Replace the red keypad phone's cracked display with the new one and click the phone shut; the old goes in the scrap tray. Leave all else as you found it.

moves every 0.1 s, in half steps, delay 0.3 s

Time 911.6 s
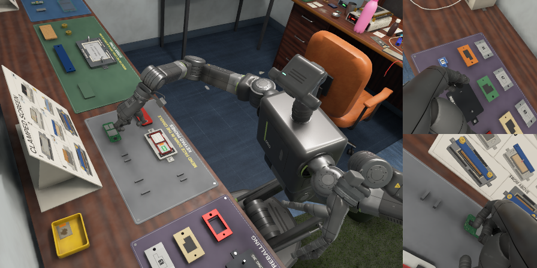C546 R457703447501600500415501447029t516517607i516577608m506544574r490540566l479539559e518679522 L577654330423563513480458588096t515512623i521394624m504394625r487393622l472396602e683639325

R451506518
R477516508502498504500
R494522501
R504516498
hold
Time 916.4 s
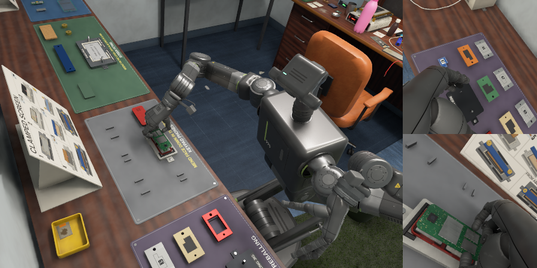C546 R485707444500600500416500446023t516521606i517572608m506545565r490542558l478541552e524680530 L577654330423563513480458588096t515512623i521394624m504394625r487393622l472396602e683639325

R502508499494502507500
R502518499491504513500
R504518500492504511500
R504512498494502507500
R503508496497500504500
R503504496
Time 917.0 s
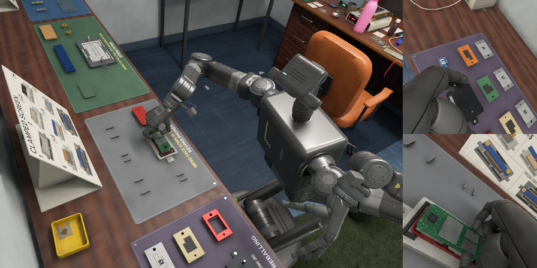C546 R485709444495600496415494448023t516521606i517572608m506545565r490542558l478541552e526681533 L577654330423563513480458588096t515512623i521394624m504394625r487393622l472396602e683639325

hold
R503500501
R504500503
R505502502502500499500
R504502500505500496500
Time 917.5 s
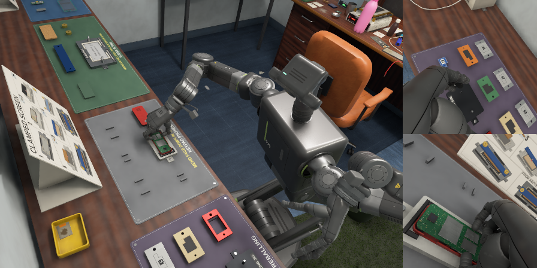C546 R485711444492599493415490449023t516521606i517573608m506545565r490542558l478541552e528682534 L577654330423563513480458588096t515512623i521394624m504394625r487393622l472396602e683639325

R504500498506500493500
R501500497506500493500
R501500497506500493500
R503500496505500496500
R503500496t500502500i500496499r500501499
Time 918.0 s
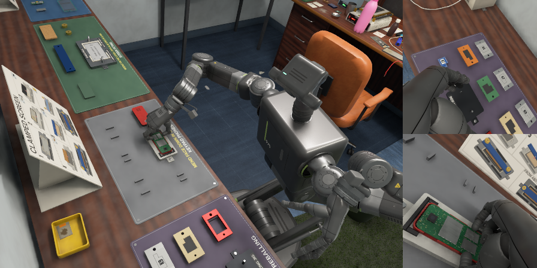C546 R485711444495600496415494448023t516521606i517573608m506545565r490542558l478541552e527682533 L577654330423563513480458588096t515512623i521394624m504394625r487393622l472396602e683639325

Rt500501500i500499500r500500499
Rt500499500i500501500r500499500
Rt500498500i500502500r500500501
Rt499497500i500503500
Rt500497500i500503500
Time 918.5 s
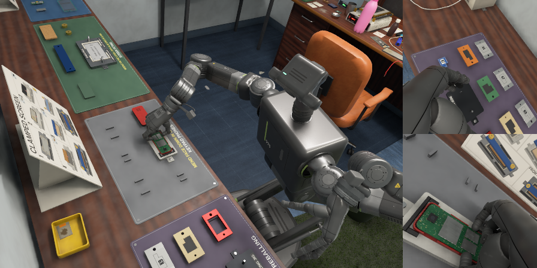C546 R485712444498600499414498448023t516521607i517573608m506545565r490542557l478541552e525682532 L577654330423563513480458588096t515512623i521394624m504394625r487393622l472396602e683639325

Rt500498500m500499504r500500502l500499503
Ri499501500m500500506
Rm500500506l500500503
Rm500500505r500500502l500500502
Rm500499503
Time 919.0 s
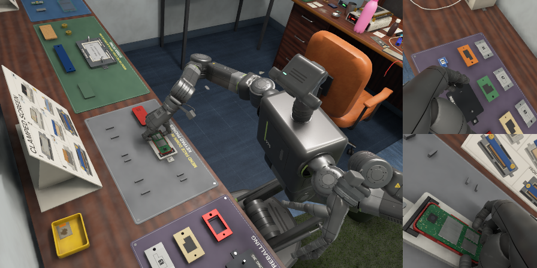C546 R485712444498600499414498448028t516517607i517576608m506544567r490542559l478541554e525682532 L577654330423563513480458588096t515512623i521394624m504394625r487393622l472396602e683639325

Rm500499502r500500502l500500502
Rr500500502
Rm500500501r500500502
R504496498r500500502
R504490498l501499501
R504478498r500499501e500488504
R503468496502498499500r500499501
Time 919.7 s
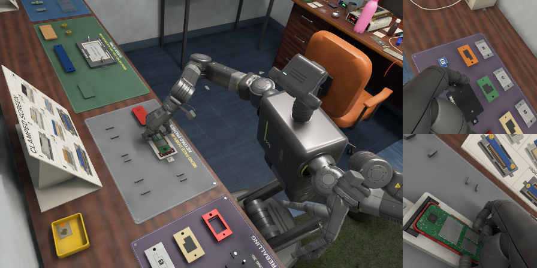C546 R485712444498600499414498448028t516517607i516576608m506543574r490542563l478541558e525682532 L577654330423563513480458588096t515512623i521394624m504394625r487393622l472396602e683639325

R503464496r500499501l500499501
R503466496501498497500
R504478498
hold
Rl501500500
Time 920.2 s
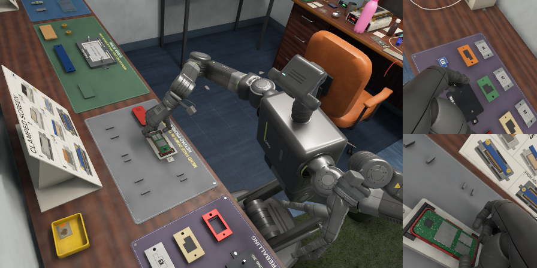C546 R485705444499600499415499447028t516517607i516576608m506543574r490541565l479539559e524679530 L577654330423563513480458588096t515512623i521394624m504394625r487393622l472396602e683639325

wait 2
Rt501498504i500504505m500500504
Rt503491512i501513514m499504522
Rt500482516i503522516m498525542
Rt497476512i505522510m499549543
Rt499482505i506511503m500556526
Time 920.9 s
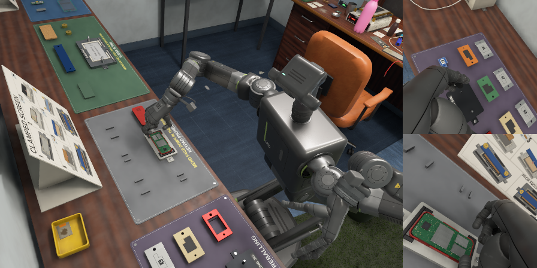C546 R485703444500600500415500447029t516516608i516577609m506543575r490540566l479539559e523678530 L577654330423563513480458588096t515512623i521394624m504394625r487393622l472396602e683639325

Rt499490499i505506499m502536507
Rt499496499m502518500
hold
hold
R499494503t500509501i501498500m500494500
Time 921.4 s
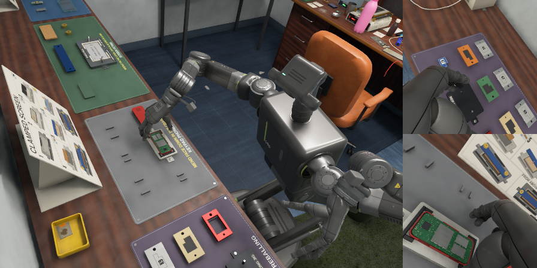C546 R485703444500600500415500447096t516490624i522604625m505600625r490540566l479539559e523678530 L577654330423563513480458588096t515512623i521394624m504394625r487393622l472396602e683639325

R496490511t500512501i501493500m500488500
R483492530t500513501i500492499m500488500
R470496549t500512500m500488500
R457498569t500506500i500493499m500489500
R450500581t500506500i500495500m500495500
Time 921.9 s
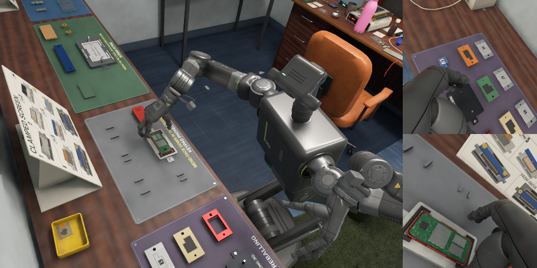C546 R484702445500600500415500447088t515496624i524598627m507599625r490540566l479539559e524678530 L577654330423563513480458588096t515512623i521394624m504394625r487393622l472396602e683639325

R447500585500498500500i500494500m500496500
R452498578t500504500i500499500m500499500
R465498558t500507500i500497500m500496500r500500498l500500498
R478500537t500501500i500498500m500499500r500500501l500500501
R492500515r500500501l500500501
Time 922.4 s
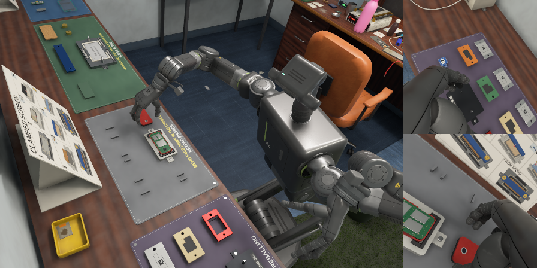C546 R472702464500600500416500446064t515508624i524587625m507586625r490540566l479539559e533677540 L577654330423563513480458588096t515512623i521394624m504394625r487393622l472396602e683639325

Rt500497500m500501500l500500501
R504498498
hold
R504502498
R504516498
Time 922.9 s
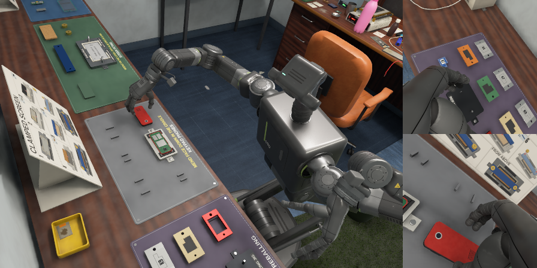C546 R466702474500600500416500446059t515510624i523584625m506584625r490540566l479539560e536676543 L577654330423563513480458588096t515512623i521394624m504394625r487393622l472396602e683640325

R504530498
R504532498500498500500
R504526498
R504522498
R503516496
R503508496
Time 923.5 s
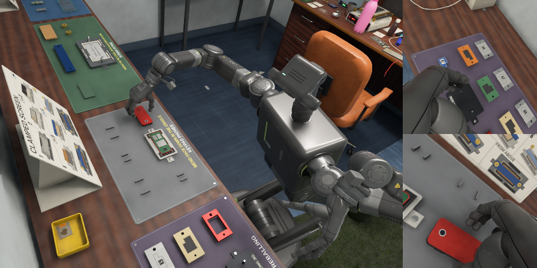C546 R466707474500600500416500446060t515509624i523584625m506584625r490540566l479539560e538677544 L577654330423563513480458588096t515512623i521394624m504394625r487393622l472396602e683639325

hold
hold
Rt500503500i500497500m500497500
Rt500505500i500495500m500495500
Rt500505500i500495500m500495500
Rt500504500i500495500m500495500
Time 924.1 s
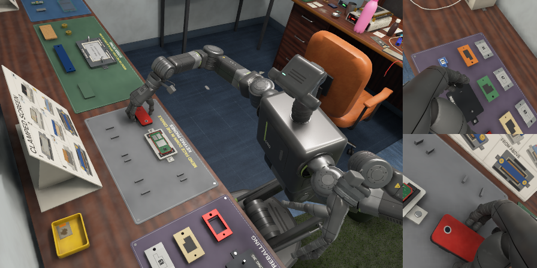C546 R466711474500600500416500445060t515509624i523584625m506584625r490540566l479539560e538678544 L577654330423563513480458588096t515512623i521394624m504394625r487393622l472396602e683639325

Rt500504500i500495500m500495500
Rt500504500i500495500m500495500
Rt500499500i500495500m500495500
Rt500504500i500499500m500499500
Rt501511499i500497500m500497499r500500498l500500498
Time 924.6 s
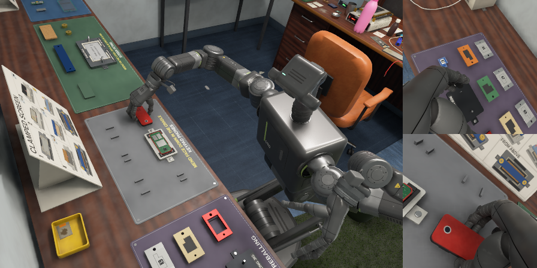C546 R466711474500600500416500445046t515515625i523576625m506576625r490540566l479539560e538678544 L577654330423563513480458588096t515512623i521394624m504394625r487393622l472396602e683639325

Rt501519497i499495499m500495498r500500497l501500497
Rt501518497i499493499m500493498r500500497
Rt501518496i499490498m499490497r500500497l501501497
Rr500500497
Rr500500497l501500498
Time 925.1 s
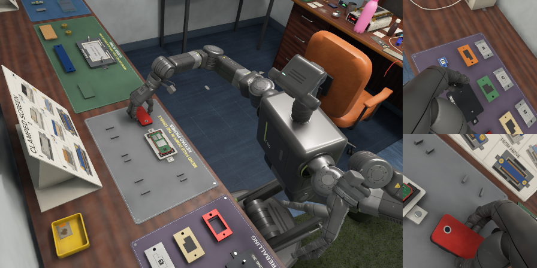C546 R466710474500600500416500445043t515517624i523576626m507576625r490540564l479539558e538678544 L577654330423563513480458588096t515512623i521394624m504394625r487393622l472396602e683639325

Rt501518497r500500497l500500498
R504496498
R502486499m500491498r500501497l500500498e496494497
R503472496
R508456489l500501498
R515446480
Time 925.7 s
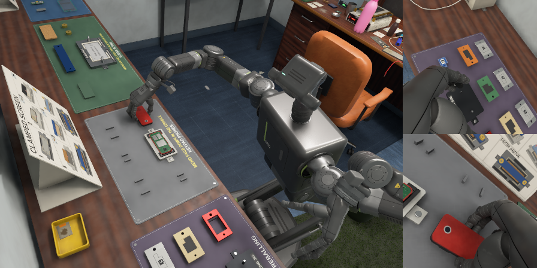C546 R466710474500600500416500445043t515517624i523575625m506575625r490540559l479540554e538678544 L577654330423563513480458588096t515512623i521394624m504394625r487393622l472396602e683639325

R529458458r499501499
R543480436
R555492419
R560496410r500502499l500501499
R563498404e456504454
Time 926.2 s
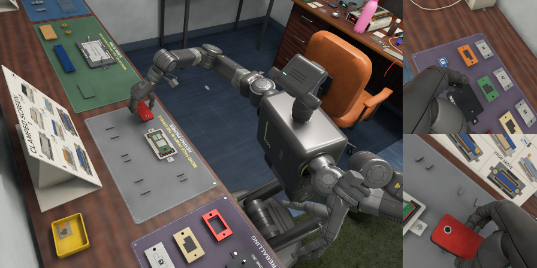C546 R469700469500600499416500446043t515517624i523575625m506575625r490541557l478541551e535676542 L577654330423563513480458588096t515512623i521394624m504394625r487393622l472396602e683639325

R561500408500502500500e456502452
R549502426
R538506445
R523512469
R512522488
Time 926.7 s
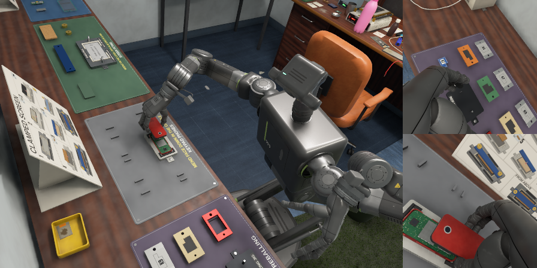C546 R484699446500600500416499446043t515517624i523575625m506575625r490543556l478542550e524676530 L577654330423563513480458588096t515512623i521394624m504394625r487393622l472396602e683639325

R505516497
hold
hold
R501512497502498499500
R501524497
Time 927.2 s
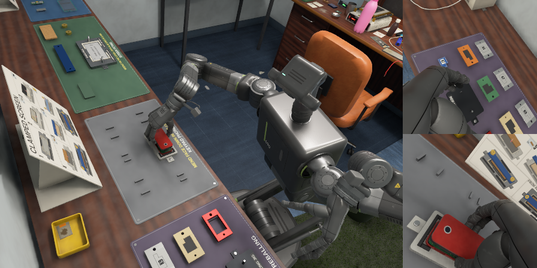C546 R489703438500600500416500446043t515517624i523575625m506575625r490543556l478542550e520678525 L577654330423563513480458588096t515512623i521394624m504394625r487393622l472396602e683639326

R501522497503500501500
R504512498t500514498i500493499m500493498
Rt500505500i500498500m500498500
R504500498t500499500i500501500m500501500
Rt500499500i500502500m500501500
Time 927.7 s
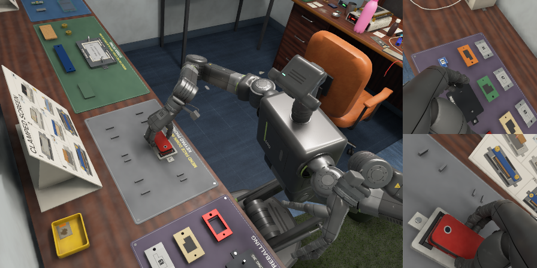C546 R488707438500600501416500446043t515517624i523575625m506575625r490543556l478542550e520680525 L577654330423563513480458588096t515512623i521394624m504394625r487393622l472396602e683639325

Rt500499500i500502500m500502500
Rt500498500i500502500m500502500
Rt500495500i500505500m500506500r500499501l500499501
Ri500506500m500506500r500499502l501497503
Rr500498506l500499504
Rt500499500r500499504l501499503
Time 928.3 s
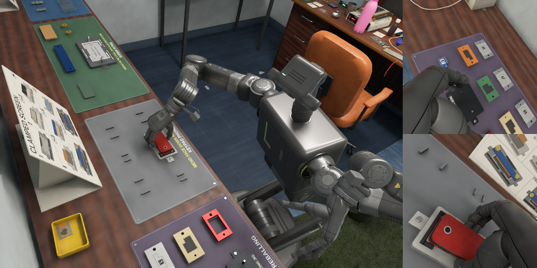C546 R489707438500600501416500446049t515514625i524578625m506578625r490543556l478542550e520680525 L577654330423563513480458588096t515512623i521394624m504394625r487393622l472396602e683639325

Rr500499507l501500505
Rr500499505
Rr500499503l500500504
Rr500500502
Rr500500501
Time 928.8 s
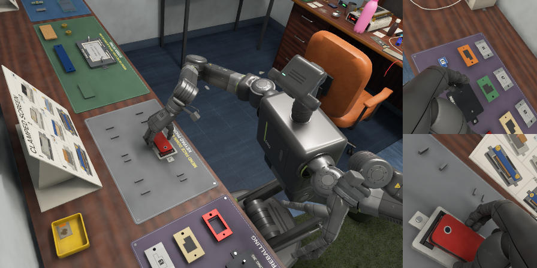C546 R489707438500600501416500446058t515510625i524583625m506583625r490541563l479539557e520680525 L577654330423563513480458588096t515512623i521394624m504394625r487393622l472396602e683639325

R504498498
R504486498
R504474498
R510474502
R519480509
R534490515
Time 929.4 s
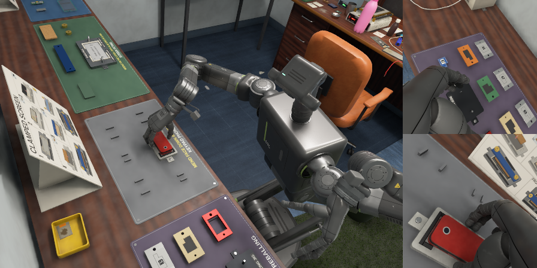C546 R489705438500600501416500446058t515510625i524583625m506583625r490540566l478539559e520680525 L577654330423563513480458588096t515512623i521394624m504394625r487393622l472396602e683639325

R542498520497500499500
R532504516
R518508505
R508506498
R504502498
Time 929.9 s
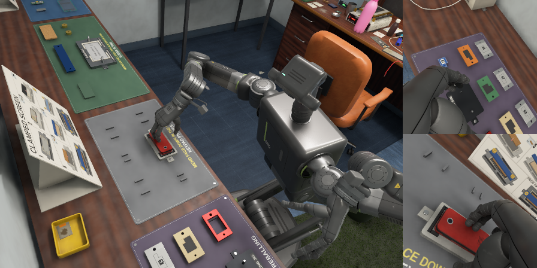C546 R495702442500600500416500446058t515510625i524583625m506583625r490540566l478539559e522678528 L577654330423563513480458588096t515512623i521394624m504394625r487393622l472396602e683639325

hold
hold
R504500498
R504504498
R503510496
R504512498
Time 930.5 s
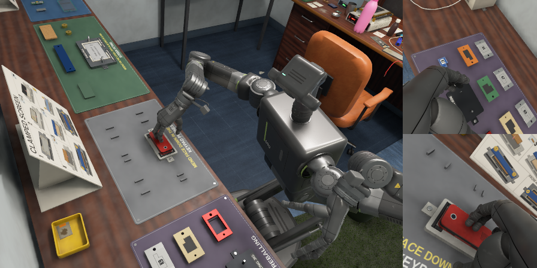C546 R496703442500600500416500446058t515510625i524583625m506583625r490540566l478539559e523678530 L577654330423563513480458588096t515512623i521394624m504394625r487393622l472396602e683639325

R504516498
R504520498m500501501
R504524498
R504528500m500502501
R504532500i500502501
